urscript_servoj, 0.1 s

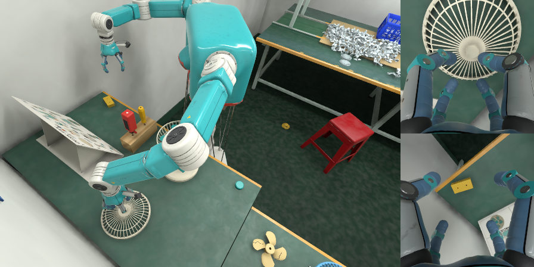R joints 76 32 -61 85 80 -98 7, 495 -105 260, 1 0 -100, 54 84 0, 89, tips 0 -51 123, 52 0 123, 0 51 123, -51 0 123. L joints 56 83 -87 83 98 -56 -51, 408 553 101, 0 0 -100, -49 87 0, 42, tips 0 28 123, 27 0 123, 0 -28 123, -28 0 123. Torso joints 549. Base. Camera 194 862 901, -12 -62 -78, -99 10 8
servoj([1.3325, 0.5667, -1.0656, 1.4769, 1.4028, -1.7020, 0.1237]) # right
rq_move(75) # right
set_thumb([0.000, -0.051, 0.123]) # right
set_index([0.052, 0.000, 0.123]) # right
set_middle([0.000, 0.051, 0.123]) # right
set_ring([-0.051, 0.000, 0.123]) # right
servoj([0.9725, 1.4509, -1.5158, 1.4569, 1.7065, -0.9765, -0.8877]) # left
rq_move(170) # left
set_thumb([0.000, 0.028, 0.123]) # left
set_index([0.027, 0.000, 0.123]) # left
set_middle([0.000, -0.028, 0.123]) # left
set_ring([-0.028, 0.000, 0.123]) # left
set_torso([0.549])
set_base([0.000, 0.000, 0.0000])

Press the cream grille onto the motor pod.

rq_move(73) # right
set_thumb([0.000, -0.052, 0.123]) # right
set_middle([0.000, 0.052, 0.123]) # right
set_ring([-0.052, 0.000, 0.123]) # right
servoj([0.9400, 1.4330, -1.5139, 1.4154, 1.7160, -0.9518, -0.9621]) # left
set_thumb([0.000, 0.027, 0.123]) # left
